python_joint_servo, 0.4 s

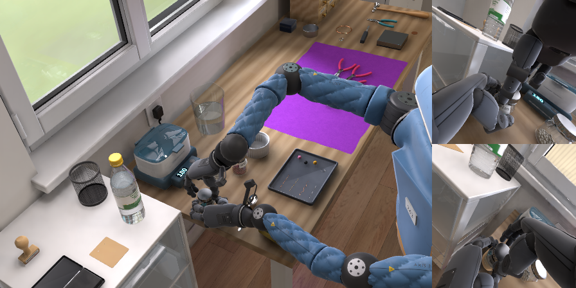R joints 115 46 -103 96 59 -82 89, 674 -307 827, 0 0 -100, 82 -57 0, 44, tips 16 14 123, 26 74 125, 6 76 124, -13 40 67. L joints 81 -23 -84 41 6 -27 137, 669 -315 778, 16 -88 -44, -98 -17 0, 39, tips 15 -19 123, 26 -73 124, 6 -77 124, -14 -43 57. Torso joints 175. Camera 735 634 1847, -9 -74 -66, -97 21 -10
right.servo_j([2.008, 0.804, -1.790, 1.678, 1.030, -1.428, 1.547])
right.gripper.move(0.044)
right.move_thumb(0.016, 0.014, 0.123)
right.move_index(0.026, 0.074, 0.125)
right.move_middle(0.006, 0.076, 0.124)
right.move_ring(-0.013, 0.040, 0.067)
left.servo_j([1.408, -0.397, -1.464, 0.715, 0.103, -0.473, 2.388])
left.gripper.move(0.039)
left.move_thumb(0.015, -0.019, 0.123)
left.move_index(0.026, -0.073, 0.124)
left.move_middle(0.006, -0.077, 0.124)
left.move_ring(-0.014, -0.043, 0.057)
torso.move(0.175)

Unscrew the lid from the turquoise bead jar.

right.gripper.move(0.038)
right.move_thumb(0.017, 0.013, 0.123)
right.move_index(0.025, 0.065, 0.124)
right.move_middle(0.006, 0.069, 0.124)
left.servo_j([1.406, -0.396, -1.463, 0.717, 0.098, -0.473, 2.391])
left.gripper.move(0.024)
left.move_thumb(0.024, -0.071, 0.098)
left.move_index(0.023, -0.044, 0.114)
left.move_middle(0.006, -0.048, 0.112)
left.move_ring(-0.013, -0.043, 0.057)
